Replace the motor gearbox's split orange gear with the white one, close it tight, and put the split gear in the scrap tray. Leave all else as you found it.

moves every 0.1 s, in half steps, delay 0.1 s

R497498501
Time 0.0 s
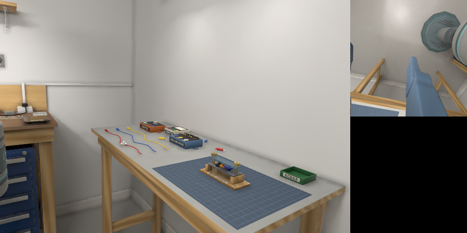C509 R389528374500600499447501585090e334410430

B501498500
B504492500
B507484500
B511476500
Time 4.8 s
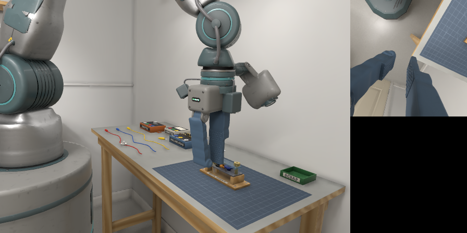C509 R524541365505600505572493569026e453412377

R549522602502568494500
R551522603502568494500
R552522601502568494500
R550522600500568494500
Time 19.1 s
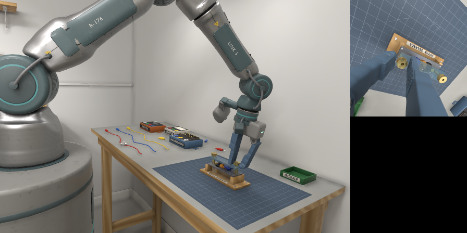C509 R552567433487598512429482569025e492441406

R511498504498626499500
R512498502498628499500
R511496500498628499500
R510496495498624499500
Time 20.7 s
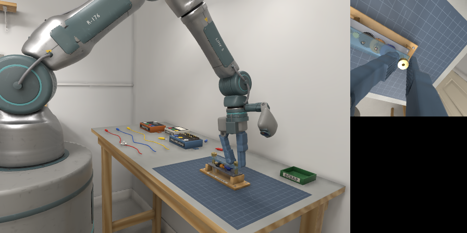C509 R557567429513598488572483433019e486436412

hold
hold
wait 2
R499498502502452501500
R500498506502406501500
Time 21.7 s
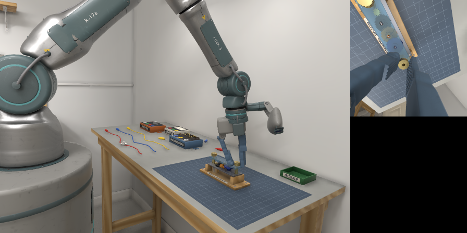C509 R558567431517599499598483495019e485434410

R493498508503396499500
R491498507503394499500
R491498507503394499500
R490498505501388498500
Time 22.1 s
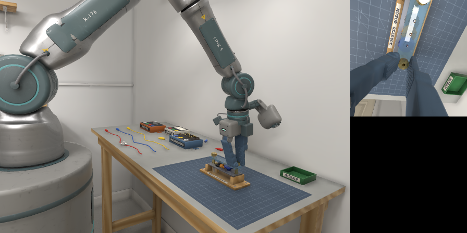C509 R557567433513598511577483562019e486434407

R488498504501380498500
R486496503503372499500
R485496501502370501500
R486498497502370501500
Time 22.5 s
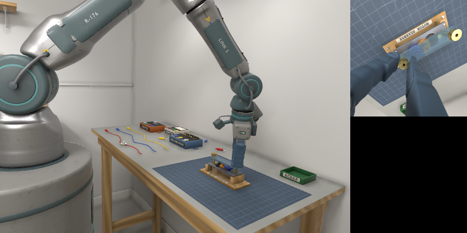C509 R555567434501599517508483598019e488437405

R487498495503372499500
R489498494503372499500
R490498492502372501500
R493498491502372501500
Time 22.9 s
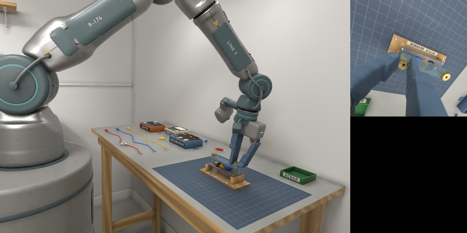C509 R553567433487599512428483567019e492441406

R495498490502372501500
R497498490502372501500
R500498489502372501500
R502498490503372499500
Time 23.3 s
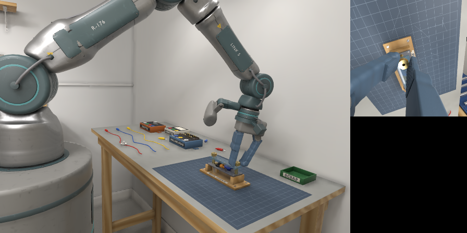C509 R552567430483598497403482486019e493443410

R505498491503372499500
R507498494501372498500
R508498495500374500510
R505498498500404500507
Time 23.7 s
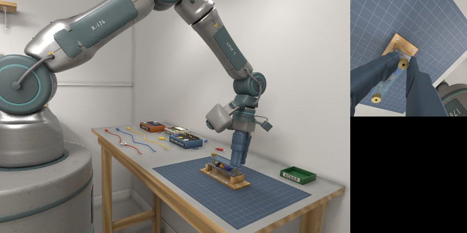C509 R554567428491599485450483415019e491442413

R500498500500450500500
hold
hold
R496498500
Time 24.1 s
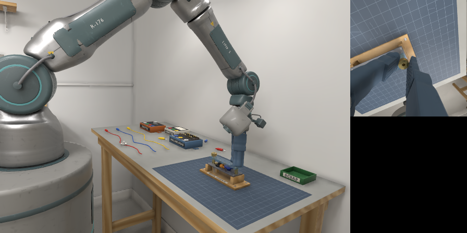C509 R555567428498598483492482402018e489440414

hold
R494498500500532500500
R487496500500580500500
R484496503500618500500
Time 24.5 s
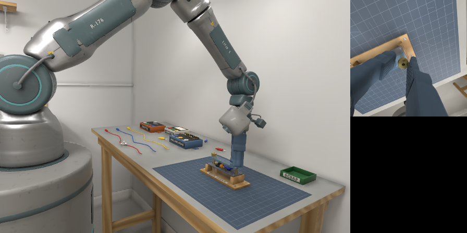C509 R554567428497598483485482403026e489441414

R486496508498628499500
R488496510498628499500
R491496514500628500500
R493498512500628500500
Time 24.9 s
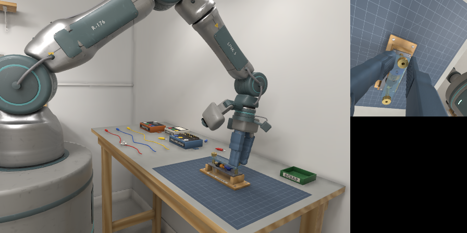C509 R552566429486598490417483446026e492443412

R497498514500628500500
R499498515500628500500
R501496513500628500500
R506496513500628500500
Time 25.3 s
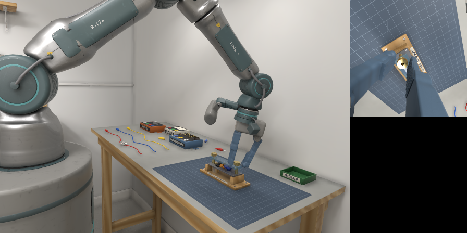C509 R552567432484599505407483531026e492442408

R509496510500628500500
R512498509500628500500
R511498504500626500500
R512498502498626499500
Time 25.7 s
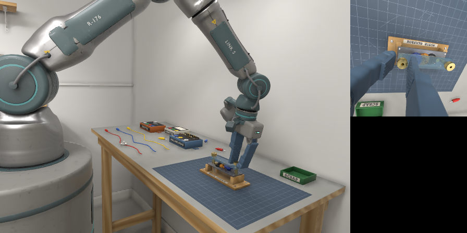C509 R554567434493598516466483592026e490439405

R511498498498628499500
R510496497499624497500
R509496493498618499500
R507498492498612499500
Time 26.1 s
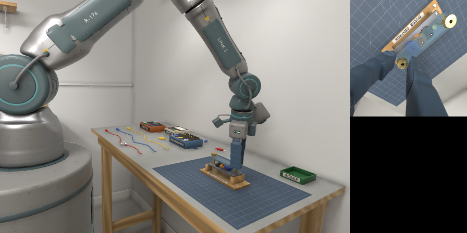C509 R556567434506598516541483590026e487435406

R506498489498608499500
R502498490498608499500
R499496487498608499500
R498496489498608499500
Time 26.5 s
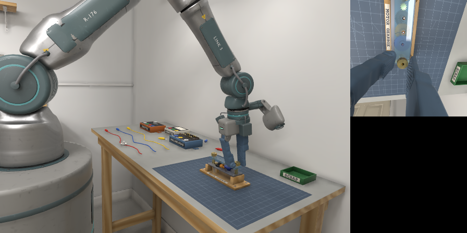C509 R558567432516599507592483536026e485434408

R496498488498610499500
R492500488497616501500
R491500490497598501475
R493498495498556499500
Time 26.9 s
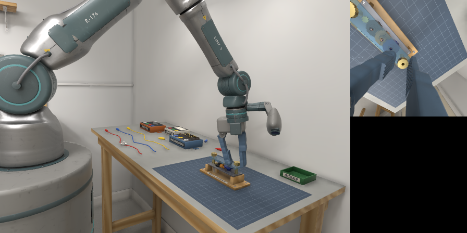C509 R558567429515599493587483453026e485435411

hold
R496496499500502500500
R498496499
hold
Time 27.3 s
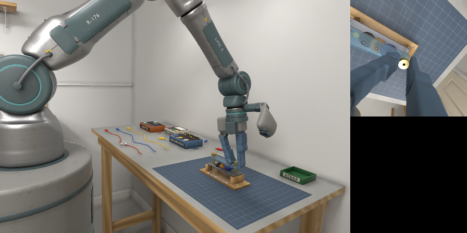C509 R557567429513598489573483434018e485436412

hold
hold
R500496504500454500500
R504496508500406500500
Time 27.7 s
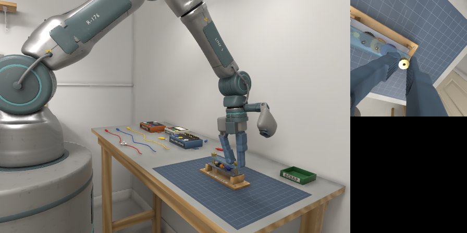C509 R557567429513599489573483434018e486436412

R502496511503386499500
R500496511503390499500
R498496512501392498500
R496496511501392498500
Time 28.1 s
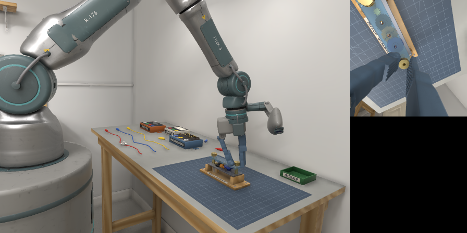C509 R558567431517599500598483495018e485434409

R494496511501394498500
R492496510501394498500
R490496509501392498500
R488496508500386500500
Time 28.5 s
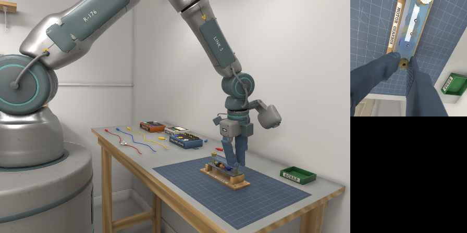C509 R557567432514599510581483555018e486434407

R487496506502378501500
R486496503502374501500
R485496501503372499500
R485496499503372499500
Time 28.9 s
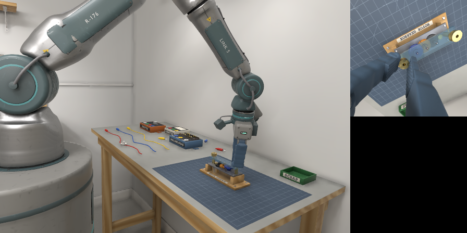C509 R555567433500599517505483598017e489437405

R484496496503370499500
R488496493503372499500
R488496491503372499500
R491496490500372500500
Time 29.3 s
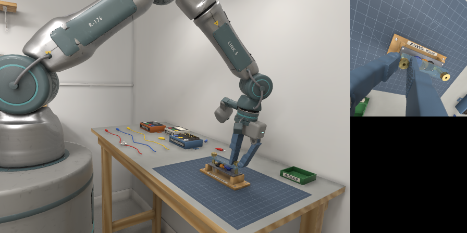C509 R553567433488598513434483573017e492441406

R493496489500372500500
R496496488500372500500
R499496487502372501500
R502496488502370501500
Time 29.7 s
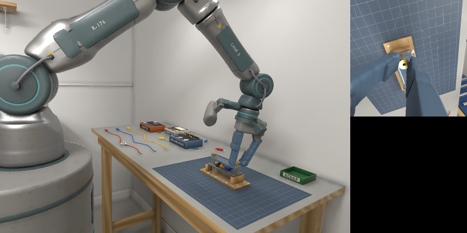C509 R552567430483598497403483484017e493443410

R504496489501370498500
R507496492501372498500
R508496495500374500510
R506496496500408500508
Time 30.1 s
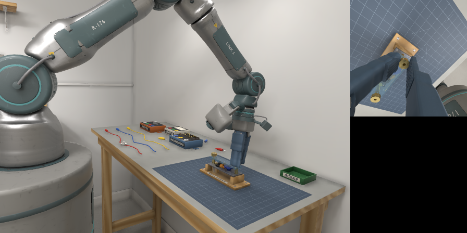C509 R553567429492599485452483414017e490442413

R503496499500456500500
R500498500
R497500501500502500500
R494498500500536500500
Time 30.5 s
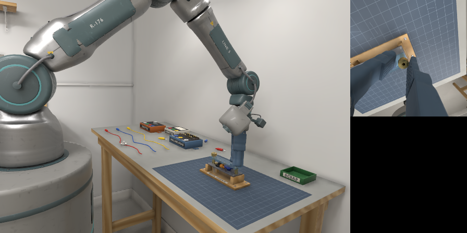C509 R555566428498598483491482402026e489440414

R487496500500584500500
R484496503500618500500
R485496505498628499500
R488496510498628499500
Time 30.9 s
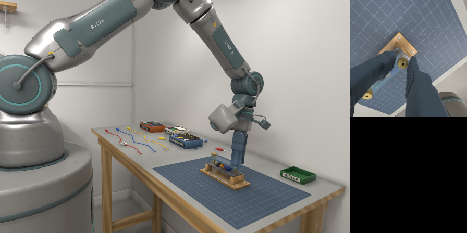C509 R553566428492598484456483412026e491442413

R491498514500628500500
R493498514500628500500
R497498514500628500500
R501496515500628500500
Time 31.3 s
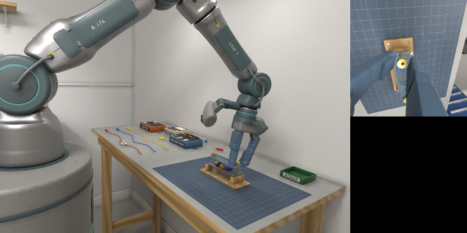C509 R551566431483599498402483490026e492442410

R503496514500628500500
R506496513500628500500
R507498509500628500500
R511498506500626500500
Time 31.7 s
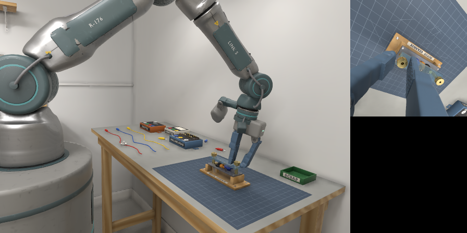C509 R552566433488599512431483570026e491440406

R511496504500626500500
R512496502498628499500
R511498498498628499500
R510498495499622497500
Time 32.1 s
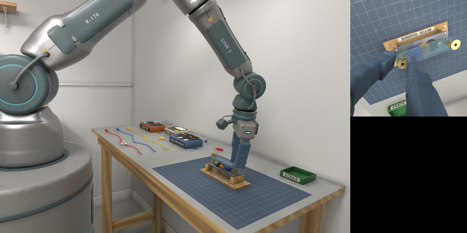C509 R555566434501598517511483598026e488437405

R509498493499616497500
R505498491498612499500
R505496491498610499500
R502496488498608499500
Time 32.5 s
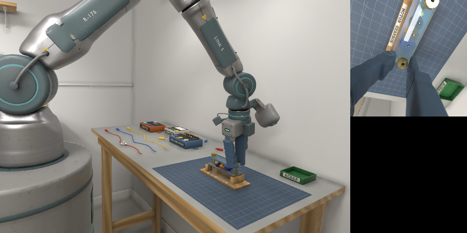C509 R558566433514598511579483558026e486434407

R500496487498606499500
R499498487497606501500
R495498490497612501500
R492500488497618501500
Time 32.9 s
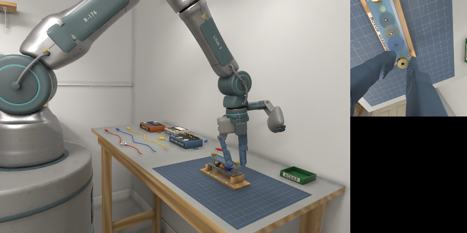C509 R558566430517599499598483489026e485434410

R490498492498596499475
R493498495498552499500
R496498499
hold
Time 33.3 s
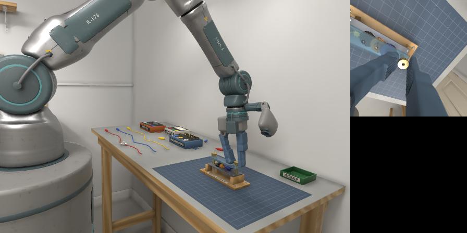C509 R557567429513599489573483434019e485436412

hold
hold
R499498504500452500500
R502498507502406501500
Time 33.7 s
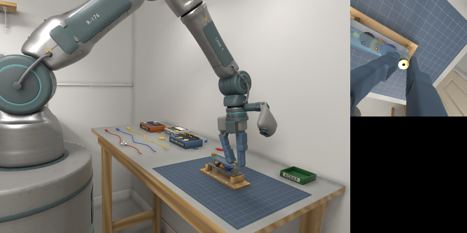C509 R557567429513598488574483435018e486436412

R500498511502384501500
R498498510502390501500
R496498509501392498500
R495498509503394499500
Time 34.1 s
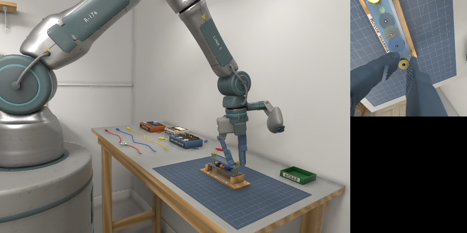C509 R558567431517599501598483505018e485434410

R493498508500394500500
R491498507500394500500
R491498507501392498500
R489498507502386501500
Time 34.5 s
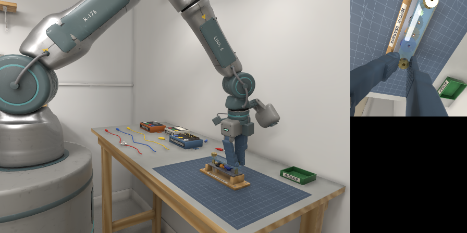C509 R557567433512599512569483570018e485434407

R487498506502380501500
R486498503502374501500
R485496501503372499500
R485496499503372499500
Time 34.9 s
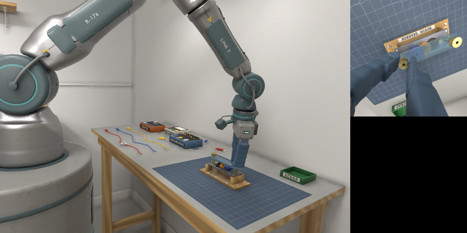C509 R555567434499599517494483598018e488437405

R487496495503372499500
R488498493502372501500
R490498492502372501500
R493498491502372501500
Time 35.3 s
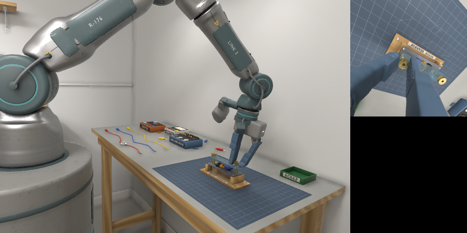C509 R553567432486599510420483557018e492440406

R493498489502372501500
R498498489502372501500
R500498489500372500500
R502498490500372500500
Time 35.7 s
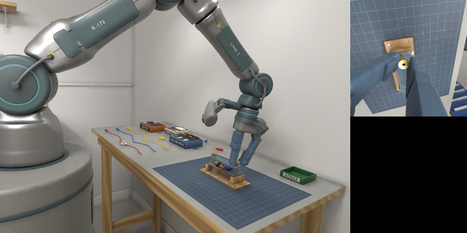C509 R552566430483598495405483473018e493443410

R505496491502372501500
R507496492502374501500
R508494495501374498500
R508494496501374498500
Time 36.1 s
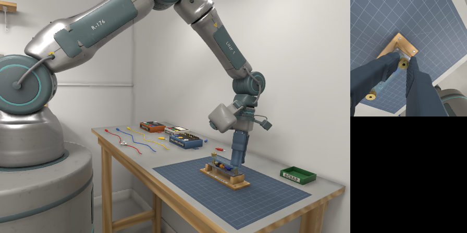C509 R554566428492598485461483409018e491442413

R508494501501374498500
R506496500501408498500
R502496501501456498500
hold
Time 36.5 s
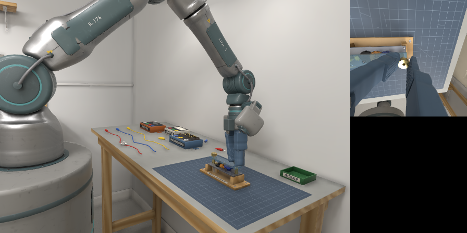C509 R556566428506598484532483407018e487438413

hold
R498488499
R500480500500508500500
R507478494500540500500
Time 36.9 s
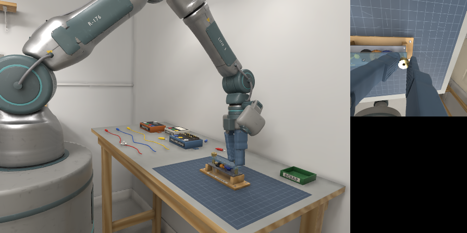C509 R556565428506598484533483407018e486437413

R517486489500578500500
R525500484499602502500
R528510483499612502500
R528516483499614502500
